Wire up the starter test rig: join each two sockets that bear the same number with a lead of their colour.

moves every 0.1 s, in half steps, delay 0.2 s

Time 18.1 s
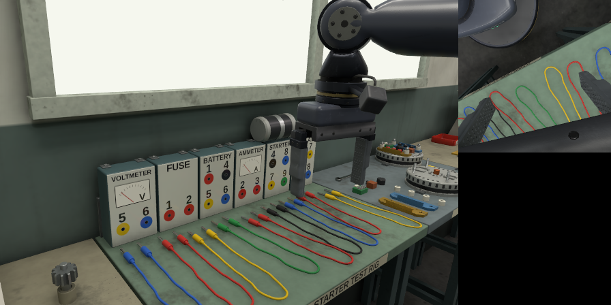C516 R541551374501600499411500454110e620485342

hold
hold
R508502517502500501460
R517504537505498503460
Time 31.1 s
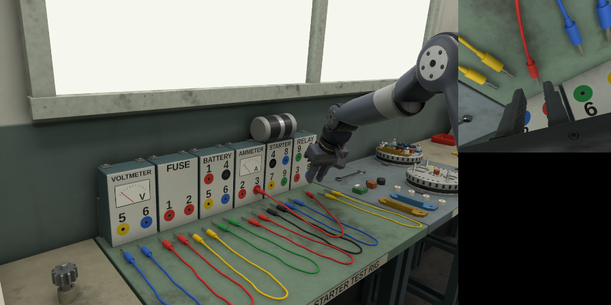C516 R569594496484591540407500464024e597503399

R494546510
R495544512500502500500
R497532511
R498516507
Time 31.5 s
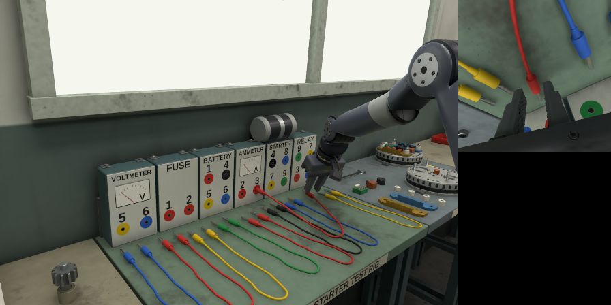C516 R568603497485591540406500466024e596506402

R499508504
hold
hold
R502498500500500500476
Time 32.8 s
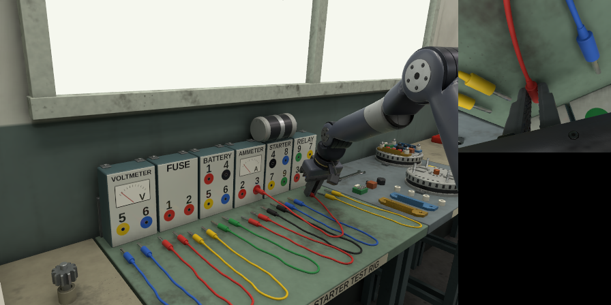C516 R567605499485591540406500465012e595508405

R501476506498464499500
R502478508498466500500
R505486513500478500500
R506494515500488500500
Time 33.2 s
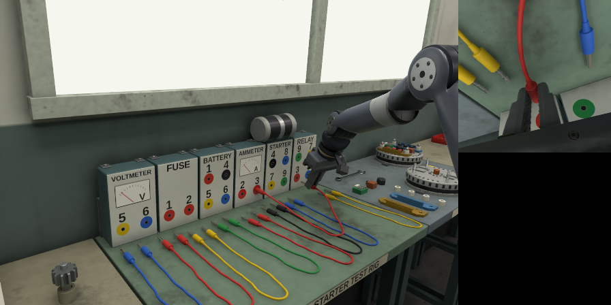C516 R567600500478591534416500445012e597507405

R504498509
R503498503
hold
hold
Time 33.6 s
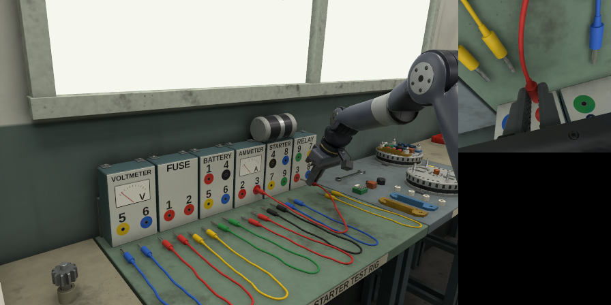C516 R568598502474591532421500438012e599509407

R497500503500500498500
R492500508
R490500511498500499500
R491498513
R489498513
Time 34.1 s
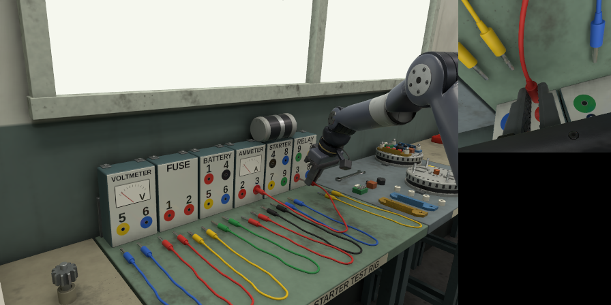C516 R567599503475592532421500438012e598510408

R487498516
R484496518
R484498520
R483498523
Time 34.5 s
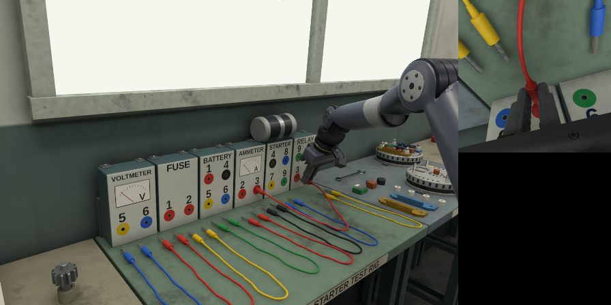C516 R565599506476592531421500438012e596513411

R483498523
R483496525
R485496522
R490496517
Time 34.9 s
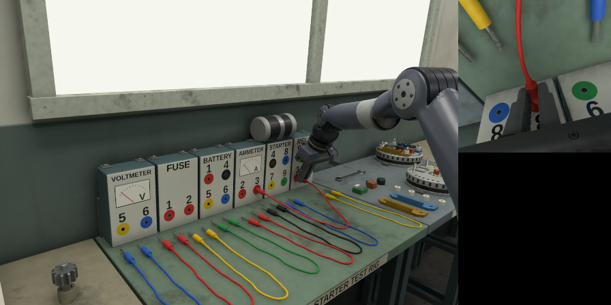C516 R562599510476593529421499438012e595517414

R493496512
R499496504
R505498495
R506496492
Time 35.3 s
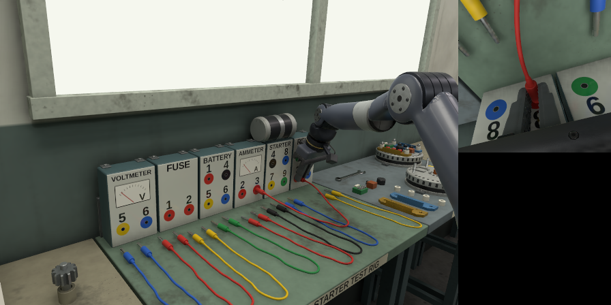C516 R561599511477593529422499438012e594519415

hold
R505496495500500500500
hold
R505496495500500500512
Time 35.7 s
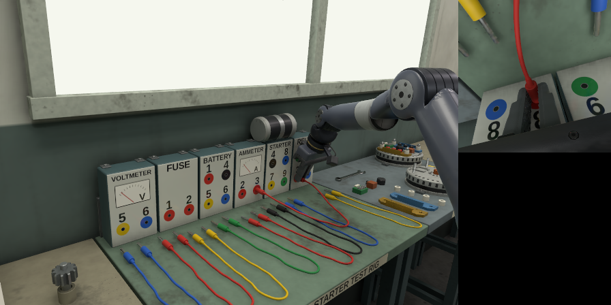C516 R561599511475592531421500438012e594517414

hold
hold
R501500498
hold
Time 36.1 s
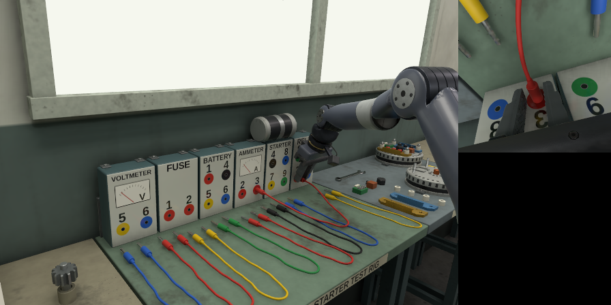C516 R562598510475592532421500438024e595517414

hold
hold
R506484490
R509472477
R493466454500498500500
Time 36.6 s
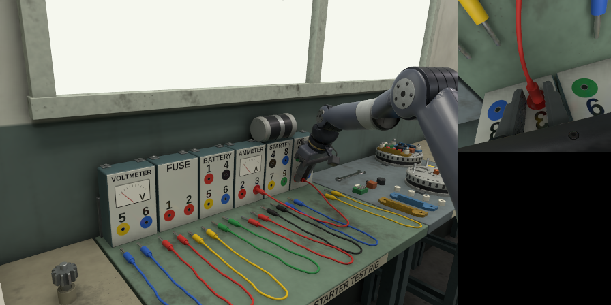C516 R562599510475592531421500438024e595517414

R469470434500496500500
R446482423
R433494420500496502500
R429502423500494502500
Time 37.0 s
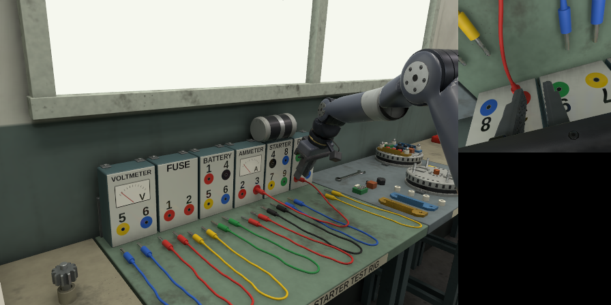C516 R558592499475592531422500437024e595509406

R429502423
R427502421500496500500
R427500423500494502500
R430502425500494502500
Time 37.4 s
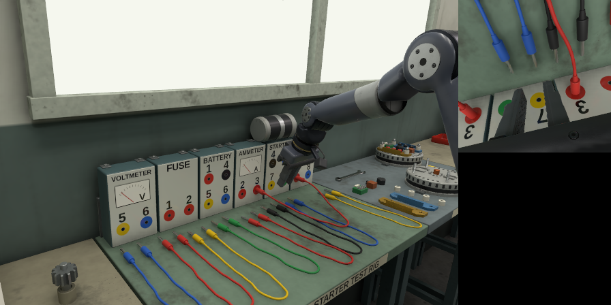C516 R542593483474591531424500435024e590502395

R429502421
R429500421500496502500
R429500423500494502500
R435502428
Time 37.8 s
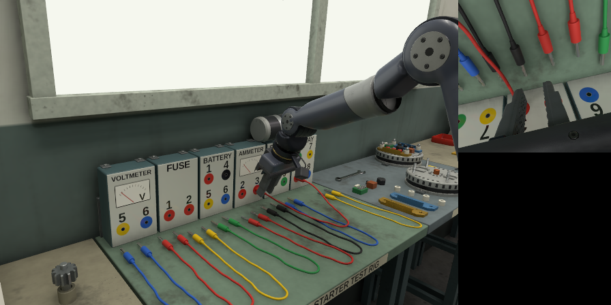C516 R526593466472591531426500433024e585499387

R440502434500496502500
R457500453
R471500468500498500500
R488500484
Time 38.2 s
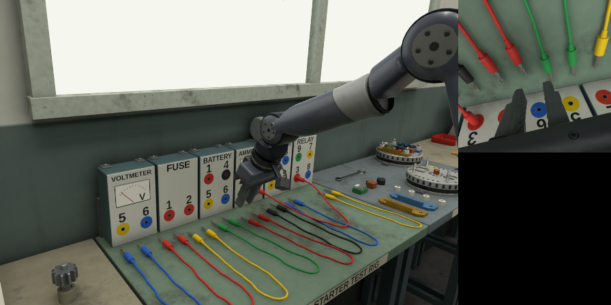C516 R512594451470590531429500430024e580497380

hold
R502498500
hold
R502500500
R504510499500498500500
R505524497
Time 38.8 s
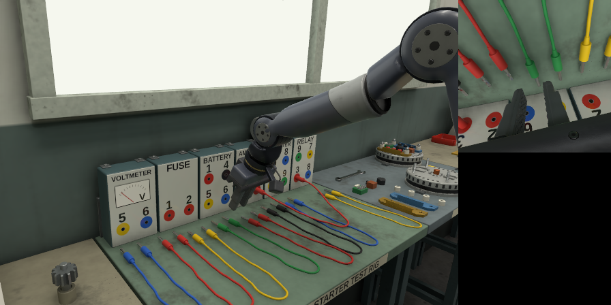C516 R510594448471591530429500430024e579497378

R500538500500498500500
R493546506
R490542511500498502500
R492532510
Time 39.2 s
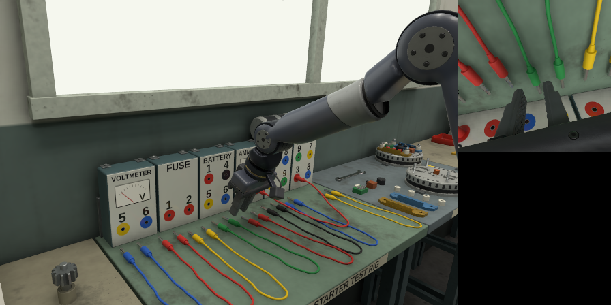C516 R510599448470591530430500429024e577498380

R496518507
R499508502500500500500
hold
hold
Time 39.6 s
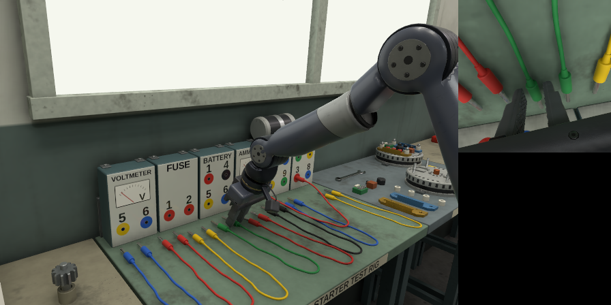C516 R508606450469590530430500428024e574502384

R502498500500500500476
hold
hold
hold
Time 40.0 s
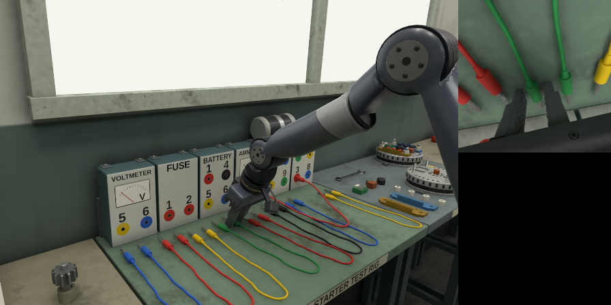C516 R508607450470591530430500428021e573502384

hold
hold
R502482500
R504460501
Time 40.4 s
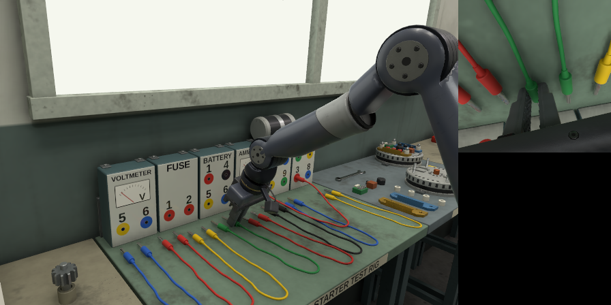C516 R508607450470591530430500428012e573502384

R522440513500502500500
R543434531500506500500
R568454549500506500500
R583480560500506500500
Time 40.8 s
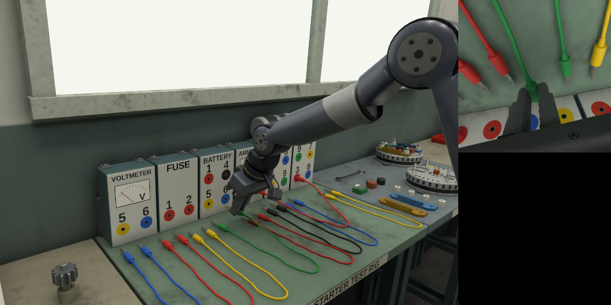C516 R510598452470591530429500429012e576500382

R588496565500506498500
R588498565500506498500
R588500565500506500500
R591498568500506500500
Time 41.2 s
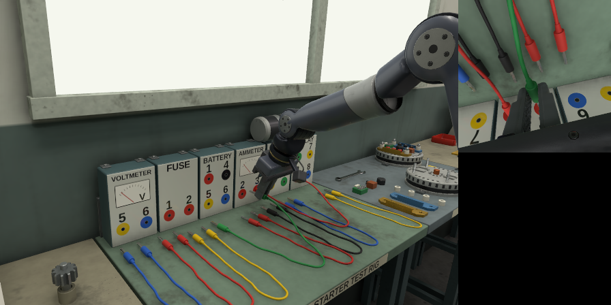C516 R528594465472591531426500432012e584498385

R591500566500506498500
R586500565500506498500
R579506567500506500500
R561514563500506500500
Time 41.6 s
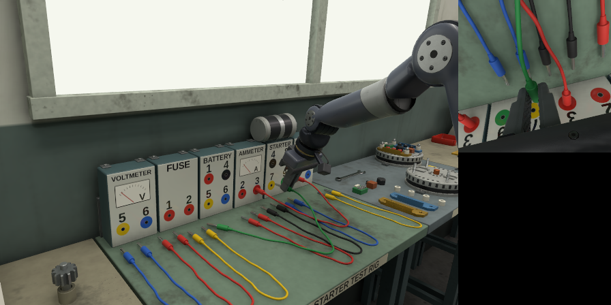C516 R547594480473591531424500436012e591499391

R531520548
R501520529502502500500
R493512512
hold
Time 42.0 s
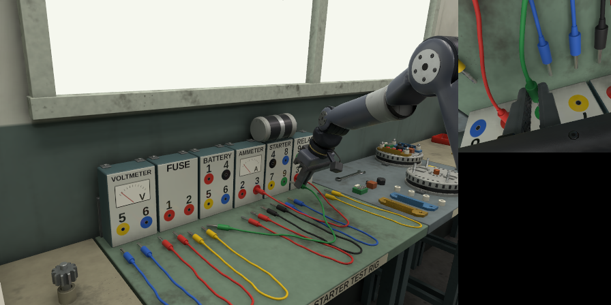C516 R557597492474591532422499438012e594504400

hold
hold
R499500502
R494500508498500499500
R490500511
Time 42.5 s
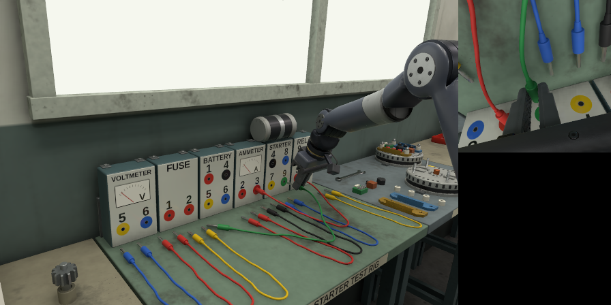C516 R556598493474591533421500438012e594506402

R489498513
R489498513
R489498515
R486498518
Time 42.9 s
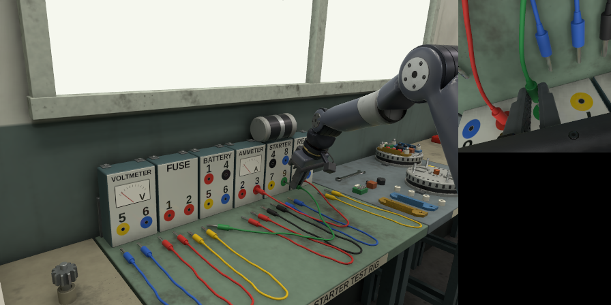C516 R554599496475592531421500438012e592508404

R484498520
R485498522
R483498523
R483498523
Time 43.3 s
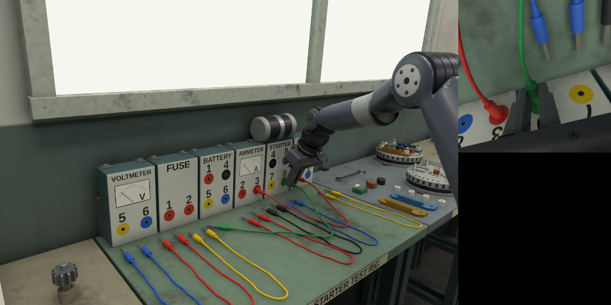C516 R551599499475592531421500438012e591511407

R486498518
R489498515
R491498513
R499498504
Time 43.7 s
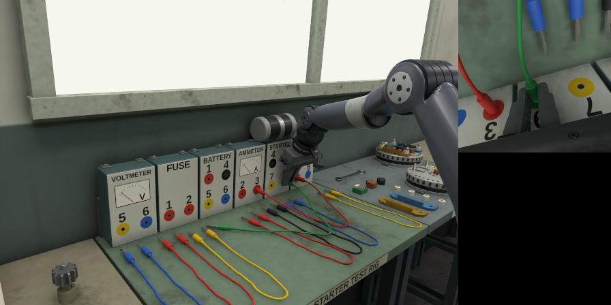C516 R549599502476592530421500438012e589514409

R505498497
R507498494
hold
hold
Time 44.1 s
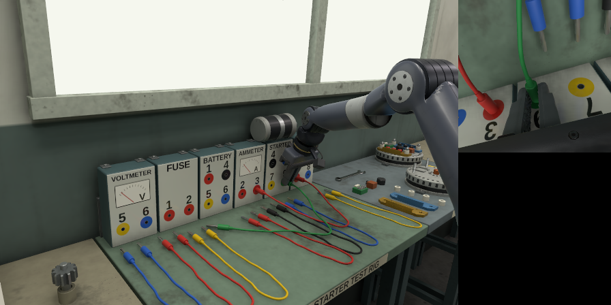C516 R549599502475592531421500438012e590513408

R505498495500500500512
hold
hold
hold
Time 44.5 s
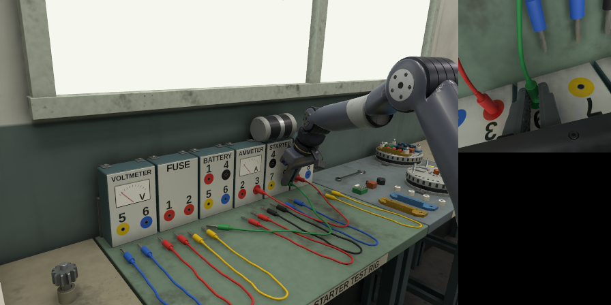C516 R549599501475591532421500438017e590512408

hold
hold
R506484490
R508468475500498500500
R491460449502490501500
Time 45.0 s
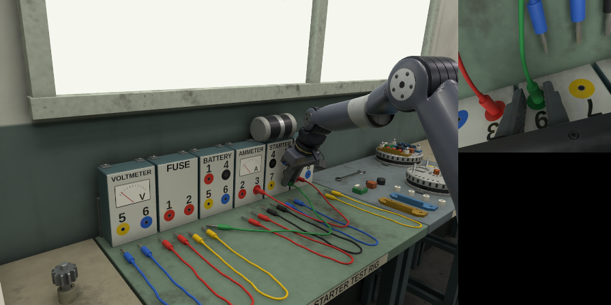C516 R550599501475592532421500438024e590512408

R469466425505480503500
R447476412505472505500
R435486411503470505500
R430490410503470505500
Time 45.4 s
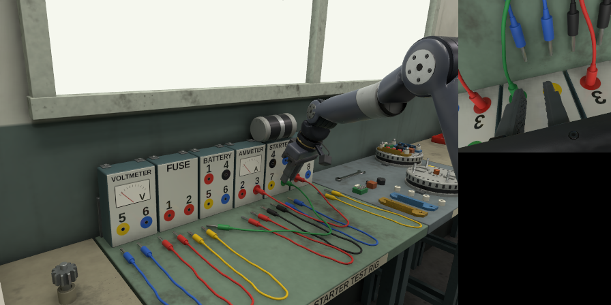C516 R546591489470590531428500430024e591504399

R430490408503470505500
R430490410503470505500
R430492408503468505500
R430492410502468508500
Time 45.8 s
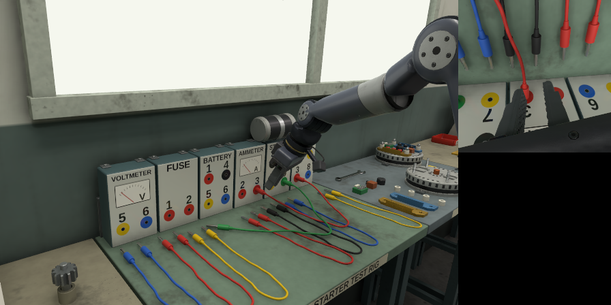C516 R531589469460588526446500416024e589498388

R430490410502470508500
R434490416501472506500
R439492420501474506500
R456494441501480506500
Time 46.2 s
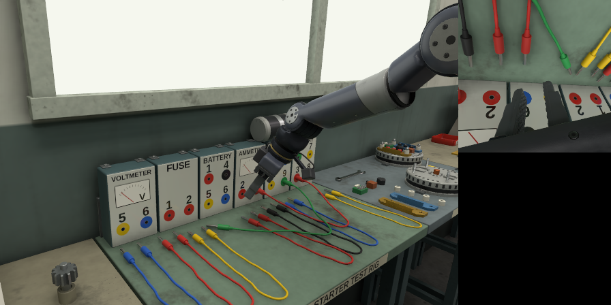C516 R515587450451585518466501406024e587495380

R472494462501488504500
R487496483
R499498494498498500500
hold
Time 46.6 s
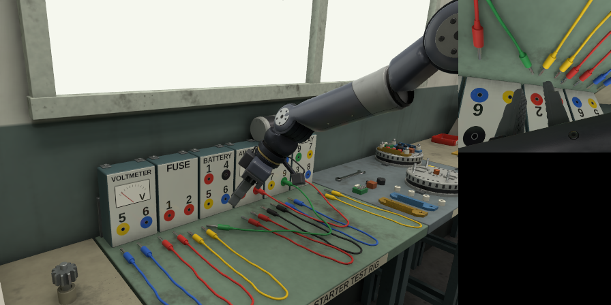C516 R506586439447584513478501402024e585493376

R502500501
R502502501
R501512504
R500528508500498500500
